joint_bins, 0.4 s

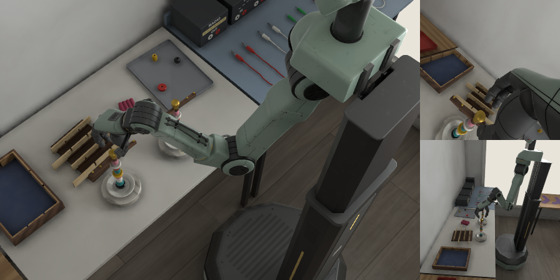R joints -51 17 123 -24 -109 29, 449 360 288, -1 3 -100, 99 16 -1, 46, tips 20 24 148, 31 89 150, 8 89 149, -13 50 75. Torso joints 701. Base. Camera -325 785 1726, 35 -38 -85, -71 -70 2

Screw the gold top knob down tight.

155 122 159 189 124 115 136 128 125 129 128 130 128 128 130 129 128 127 129 128 128 128 128
